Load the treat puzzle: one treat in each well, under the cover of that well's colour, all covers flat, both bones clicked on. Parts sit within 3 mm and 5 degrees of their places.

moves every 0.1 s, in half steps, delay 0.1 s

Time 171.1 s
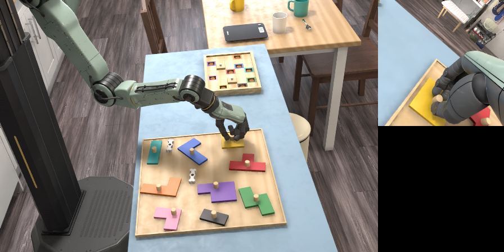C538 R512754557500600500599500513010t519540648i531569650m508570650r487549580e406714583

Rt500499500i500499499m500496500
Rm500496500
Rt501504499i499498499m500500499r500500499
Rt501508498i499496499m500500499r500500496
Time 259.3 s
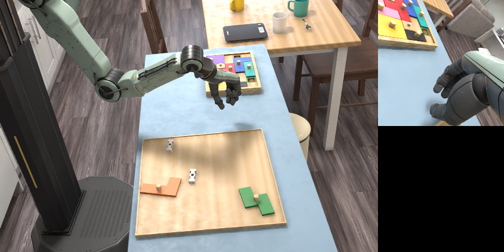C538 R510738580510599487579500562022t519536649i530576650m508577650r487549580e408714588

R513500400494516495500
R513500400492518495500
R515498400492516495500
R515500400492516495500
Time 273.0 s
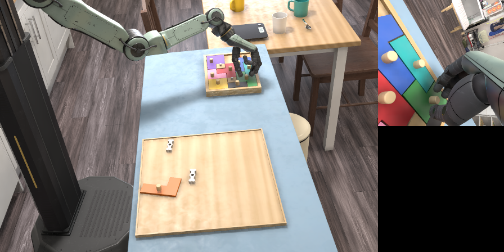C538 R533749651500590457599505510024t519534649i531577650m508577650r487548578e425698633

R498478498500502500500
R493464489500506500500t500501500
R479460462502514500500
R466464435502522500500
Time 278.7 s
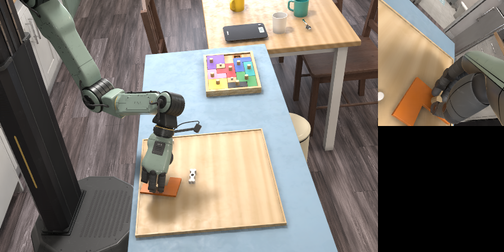C538 R451753500479598504478499403010t519539649i531567651m508569650r487548580e397716577

Rt500506499i499498499m500497499r500500499
Rt501510498i499497498m500496498r500500496
Rt501509497i499495498m500496498
R500500502t501509497i499494498m500495498r500500496
R500484502r500500497
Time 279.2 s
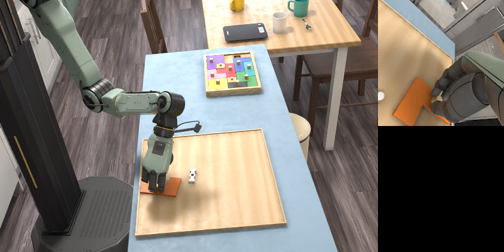C538 R451753501479598504478499403007t519541649i531567650m508568650r487548576e398716577

R502464502502498500500t501507498i499495498r500500497
R505440512502494500500t500506499i499496499m500497499r500501497
R510428527500488500500r500501497
R518440549500478502500t501507498r500501497
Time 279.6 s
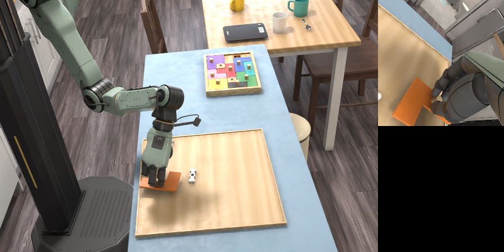C538 R452744503479598504481500402007t519541649i531566650m508567650r487549572e399715578

R524460564500470502500t501509498r500501498
R528480572500466500500m500496498r500501498
R529492574500464500500t501510497i499495498r500501498
R527498574502464500500r500501498
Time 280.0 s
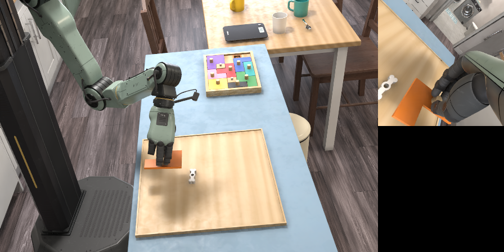C538 R457736517478598498505499400007t519541649i531566650m508567650r487550569e396718585

R529500574502464500500
R529500574500464500500
R529500576502464500500
R529502576502464500500
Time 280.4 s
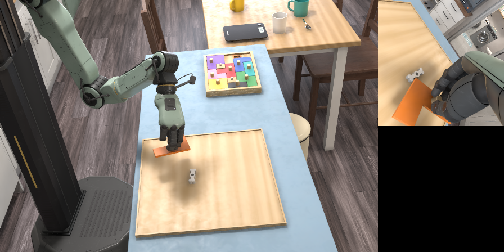C538 R463736533479597492532499405006t519541649i531566650m509567650r487551567e391721593

R529502574502464500500
R529500574502464500500
R529500574500464500500
R529502574502464500500
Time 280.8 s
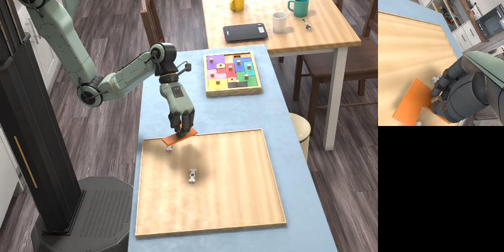C538 R470736550482597486558499418006t519541649i531566650m509567650r487551567e387723598

R527500574502464500500
R527500574502464500500
R529500574502466500500
R529500574502466500500
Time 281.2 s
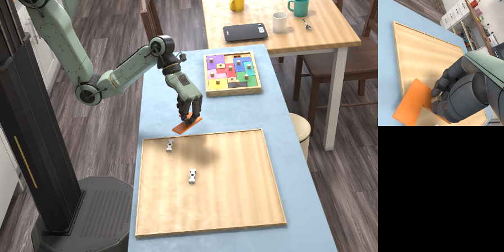C538 R477736569486597481580500440006t519541649i531566650m509567650r487551567e385723601

R529502574502464500500
R528500572502464498500
R527500574502464498500
R527500574502464500500
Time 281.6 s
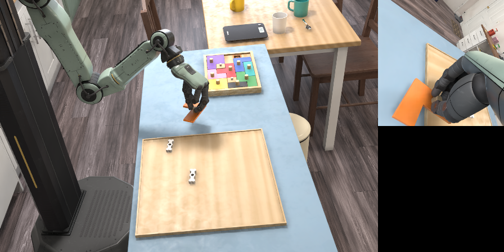C538 R483736585492597478593499464006t519541649i531566650m509567650r487551567e384724603

R529502574502464500500
R528500572502464500500
R528500572502464500500
R529500574502464500500
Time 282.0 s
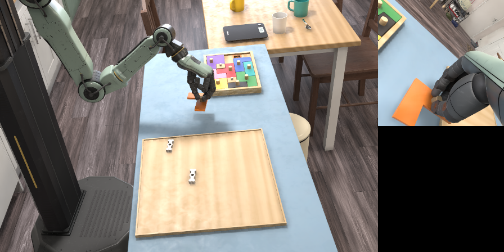C538 R488736600497597477599500488006t519541649i531566650m509567650r487551567e386723606

R528500572502464500500
R528500572502464500500
R528498572502464500500i499496499m499495498r500501500
R528500572502464500500
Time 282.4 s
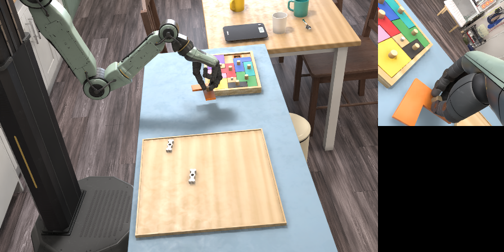C538 R495736616503597477599500516006t519541649i531566650m509567650r487551567e391722608

R528500572502464498500
R528500572502464500500
R528500572502464500500
R528500572502464500500
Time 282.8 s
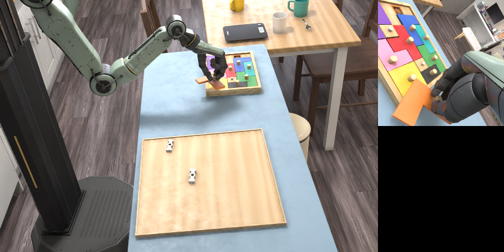C538 R501736633509597479590501543006t519542648i531566650m508567650r487552567e397719611

R528500572502464500500
R528498572502464500500
R530498570502464500500
R530500570502464500500
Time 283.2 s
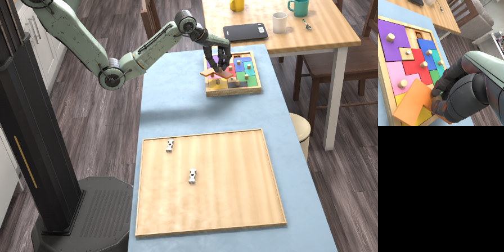C538 R507736649515597482575501567006t519542648i531566650m508567650r487552567e406715616

R528500572502464500500
R528498572502464500500
R530498572502464500500
R530500570502464500500
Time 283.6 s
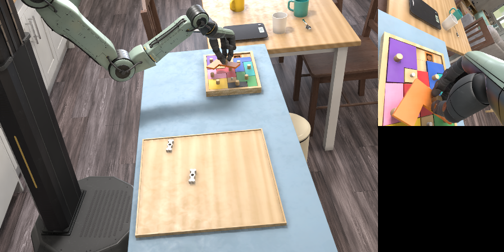C538 R514736666518597487553501585006t519542648i531566650m508567650r487552567e416708621

R530500570502464500500
R528498570502466500500
R528500568502466500500
R527504562502468500500
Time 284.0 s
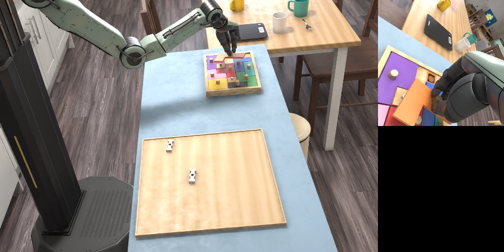C538 R520736682521598493528501596006t519542648i531566650m508567650r487552567e427698628

R525508558502470500500
R522518548502474498500
R517526539502480498500
R515532531502484500500
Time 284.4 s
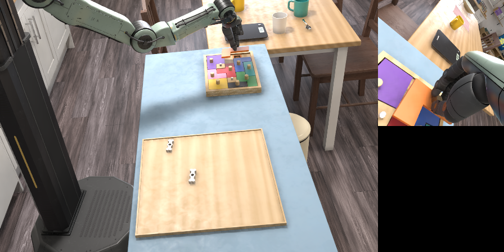C538 R525740695522598498507501600006t519542648i531566650m508567650r487552567e437686634

R510532521500488500500
R505532510500494500500
R502522502
R502508498
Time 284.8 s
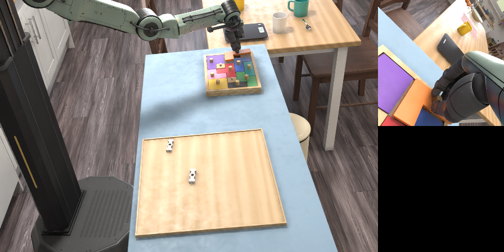C538 R527747699522598499499501600006t519542648i531566650m508567650r487552567e441679636

Rt501508498i499496498m500496498
Rt501506499i499497499m500497499
Rr500499501
R500500500502500500500
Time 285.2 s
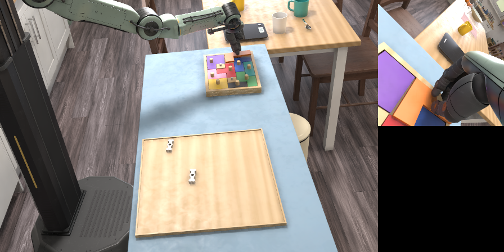C538 R527747699522598500499500600007t520541649i531567650m508567650r487552567e441679636

R500498502506500501500r500499501
R502498502506500501500
R502500500506500501500
R500504500
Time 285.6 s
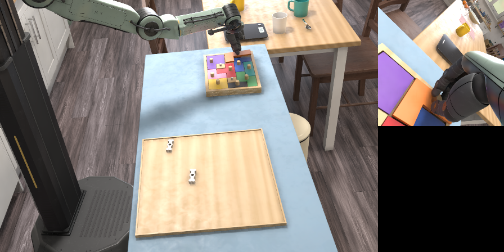C538 R527747700521598503499497600007t520541649i531567651m508567650r487551568e441679635

R500508500502500500500
R500510502
R500512500
R500512500
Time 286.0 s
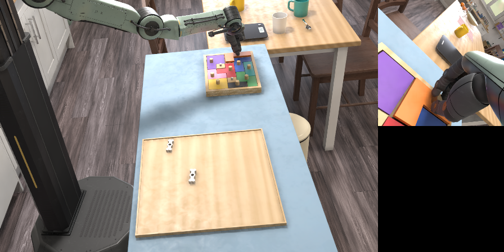C538 R527749700521598505499495600007t520542649i531567650m508568650r487551568e442678635

R498514500
R500500500t501508497i499496498m500495497
Rr500501500
Rr500501499
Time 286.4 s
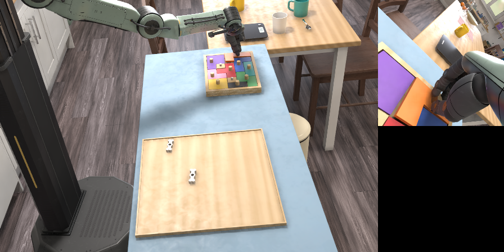C538 R527749700521598505499495600006t520542649i531567650m508568650r487551568e442678635

hold
hold
hold
R500494500
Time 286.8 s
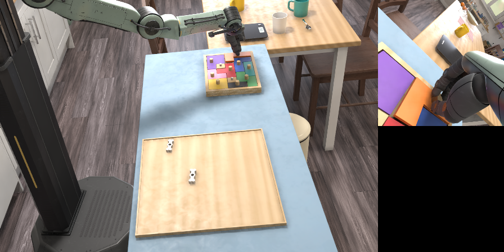C538 R527749700521598505499495600006t520542648i531567650m508568650r487552568e442678635

R498486498
R498488498t500506499i500497499m500496499
Rr500500501
Rr500499501
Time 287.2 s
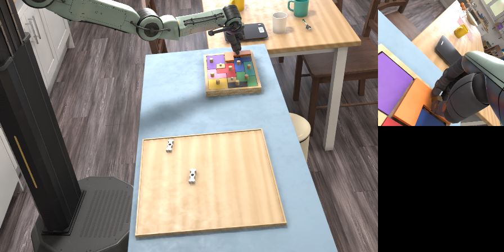C538 R527747700521598505499495600007t520541649i531567650m508567650r487552568e441679635

hold
hold
R500498500504502500500
R500500500504504500500
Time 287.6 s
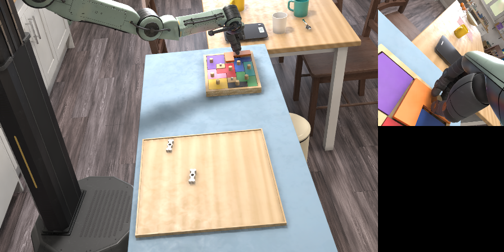C538 R527747700521598505499495600007t520541649i531567650m508567650r487551569e441680635

R500506500504504498500t500508498m499496498
R500508500
R500512500
R500512500500502500500r500501500
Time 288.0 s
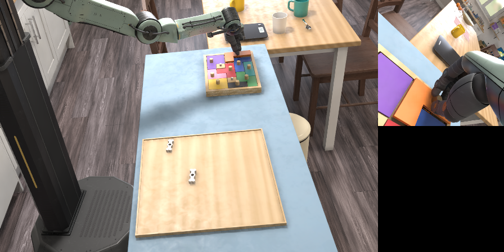C538 R527748700522597507502492600006t520542649i531567650m508568650r487551569e440681634

R500512500
R498514500m500495498r500501499
R500500500t501509497i499496499m500494497
hold
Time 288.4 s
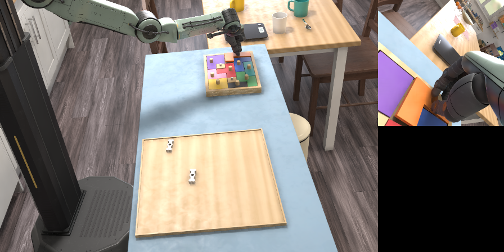C538 R527749700523597507503492600006t519542649i531566650m508568650r487552568e440681634

hold
hold
hold
hold
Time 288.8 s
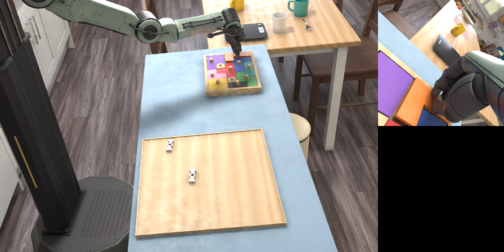C538 R527749700522597507502492600006t519542648i531566650m508568650r487552568e440681634

R498492500
R498482498
hold
R500494500
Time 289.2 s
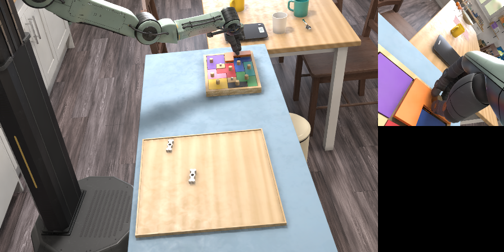C538 R527747700522597507502492600006t520542648i531566650m508568650r487552568e439683634

hold
hold
hold
R500500498502498502500
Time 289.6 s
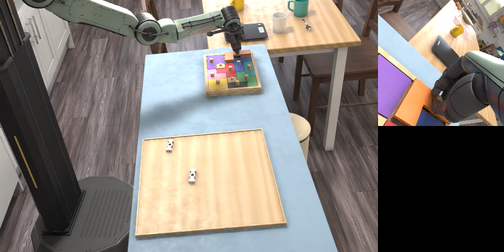C538 R527746700522597507502492600006t520542648i531566650m508568650r487552568e439683634

R500502498504496502500
R502506498504498502500
R500508498
R500510498
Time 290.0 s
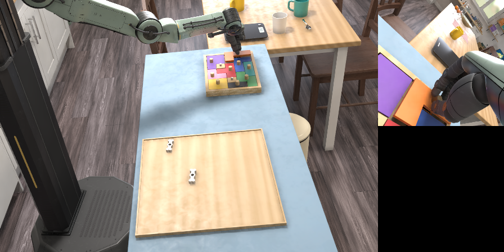C538 R527748700521597510501490599006t520542648i531566650m508568650r487552568e440681633

R498512498
R498510500
R498512500
R500512500
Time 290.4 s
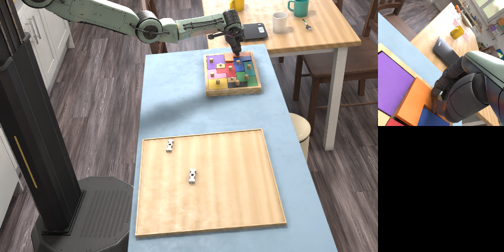C538 R527749700521597510501490599006t519543648i531566650m508568650r487552568e441681633

R500500500
hold
R500502500
hold
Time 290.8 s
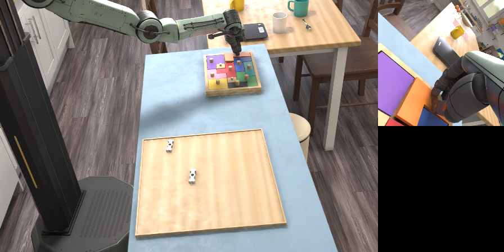C538 R527749700521597509501490599006t519542648i531566650m508568650r487552568e441681633

hold
hold
R500496500
R498490500
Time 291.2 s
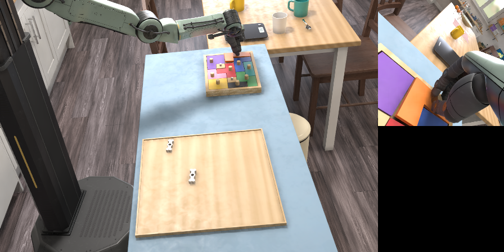C538 R527748700521597510501490599006t519542648i531566650m508568650r487552568e440681633

R500488500
R500488500t501507498i499497499
Rt501505499
Rm500495498r500499501
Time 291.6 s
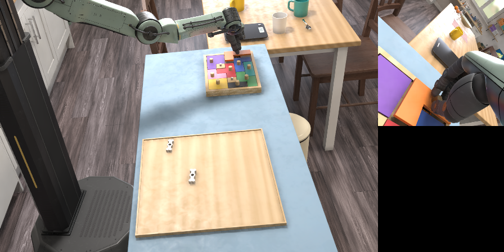C538 R527746700521597510501490599006t520542648i531566650m508567650r487552568e440682633

hold
Rt500507498i499498499
R500498500
R500496500500498498500
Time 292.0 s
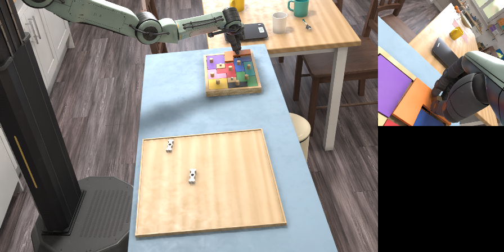C538 R527746700521597510501490599007t520541649i531567650m508567649r487551568e440682633

R498494500498496496500
R496496500495496494500
R498498500493496493500
R498500500493496493500t500508498i499497499
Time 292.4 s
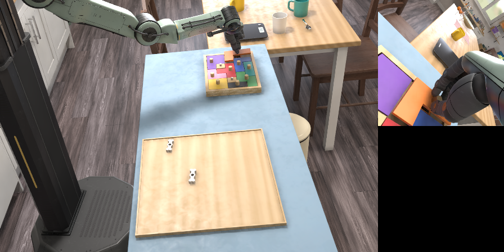C538 R527746700525597507498493600007t520541649i531567650m508567649r487551568e439684634

R498500500495496494500
R498500500498498496500
R500500500
Rr500501499
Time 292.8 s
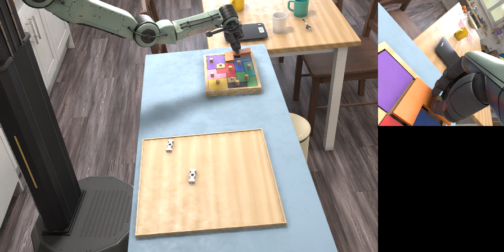C538 R526746699528596506496495600006t520541649i531567650m508567649r487551568e437685634

hold
hold
R500502500
R498506500498498498500
R498506500
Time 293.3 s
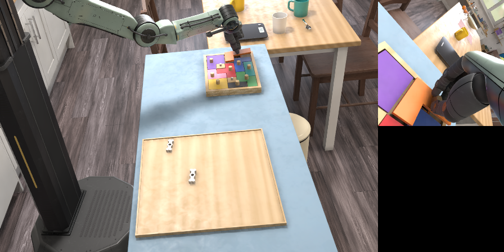C538 R527746700528596505496496600006t520541649i531567650m508567649r487552568e437685634

R496504500498500500500
R494502501
R494500503
hold
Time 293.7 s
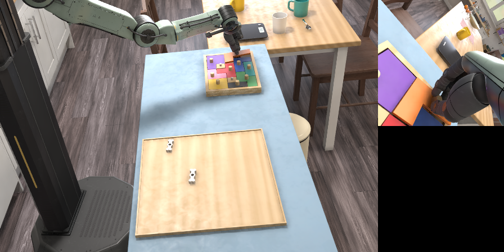C538 R526747700528596504495497600006t520541649i531567650m508567649r487552568e437686634

Rt499508497
hold
hold
Rt499509498
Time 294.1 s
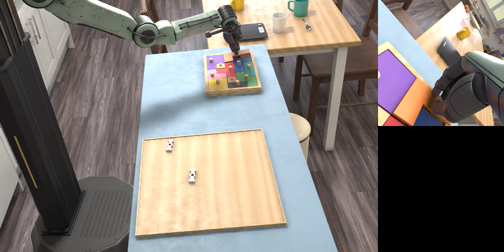C538 R525747700528596504495497600006t520541648i531567650m508567649r487552568e437686634

R498500498i500496499
R498502498
R500504498498502502500m500495498
R502506500
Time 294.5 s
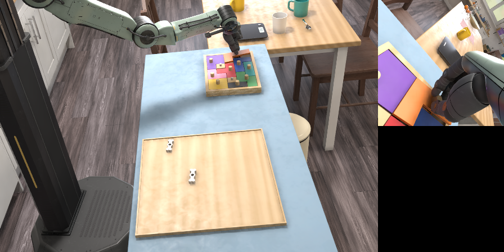C538 R525747700528596504495497600006t520542649i532566650m508567650r487552568e437686634

R502504502500500502500
R502502500500500504500
R502502500500500504500
R500504500500500504500
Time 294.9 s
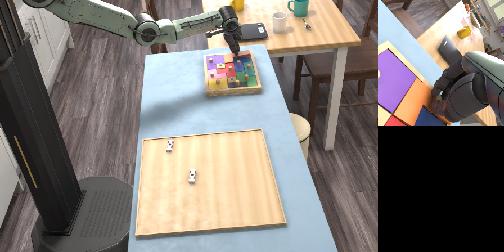C538 R526748700526597503496497600006t520542649i532566650m508567650r487552568e438683635

R502502500
R502502500500500502500
R500502500500500504500
R502502500
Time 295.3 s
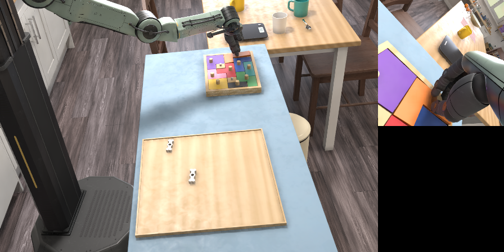C538 R526749700523597504496497600006t520542649i532566650m508567650r487552568e440680635

R502504500500498504500
hold
R502502500498500502500
R502502500498500502500
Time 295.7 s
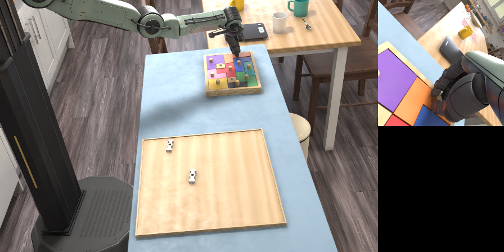C538 R526750700521598504496497600006t520542649i532566650m508567650r487552568e443676636

R500500500500500502500
hold
hold
R502500500500502500500
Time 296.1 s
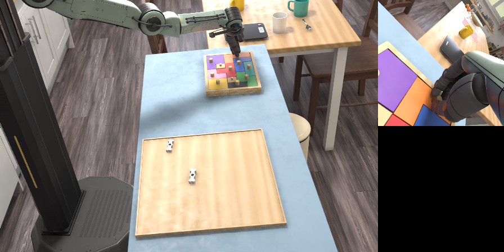C538 R526750700520598503496497600006t520542649i532566650m508567650r487552568e444675636

R504500502500506500500
Rt500510497i499498499
hold
hold
